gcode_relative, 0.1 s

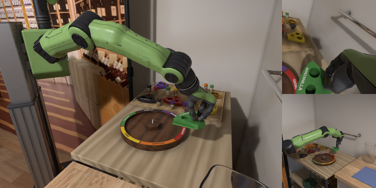R 528 -618 133, 2 14 -99, 99 -12 1, 4, tips 15 38 125, 24 57 126, 6 56 125, -10 43 56. Base. Camera 162 -1052 444, 32 87 -38, 93 -36 -2

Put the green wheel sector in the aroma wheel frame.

G91 G1 X0.0 Y0.0 Z0.0 A0.0 B0.0 C0.0 S0.0
M100 (base) 0.0 0.0 -2.2
